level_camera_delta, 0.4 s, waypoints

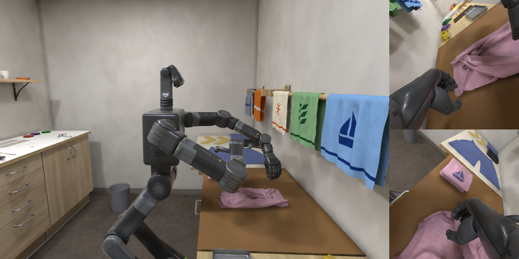R 200 497 1219, -2 99 -17, 9 17 98, 33, tips 15 23 124, 21 71 125, 4 71 125, -13 71 121, -28 74 109. L 433 514 1290, 1 100 -7, -14 7 99, 30, tips 15 -24 125, 21 -69 125, 4 -69 125, -13 -69 122, -28 -71 109. Base. Camera 1390, 0 18 98, 100 1 0

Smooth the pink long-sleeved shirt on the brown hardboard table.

R500520535503504499499t500500500i500499500m500499500r500500500l500499500 L508514488500500499499t500500500i500500500m500499500r500500500l500499500 B499500500
